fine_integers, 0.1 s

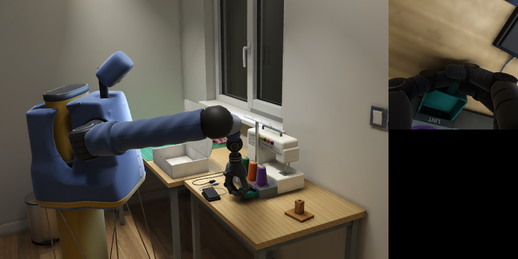R 641 109 32, 4 7 -100, -81 58 1, 0, tips 0 -12 160, 15 -2 156, -15 16 162. Camera 835 -1646 858, -21 94 -27, 98 21 -4
64117,10881,3204,-14050,27352,770,0,0,-1198,15993,1517,-206,15633,-1517,1643,16236

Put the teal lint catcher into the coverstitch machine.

65632,11314,2712,-14489,26730,903,0,0,920,14379,1517,-1104,14930,-1517,-1174,14414
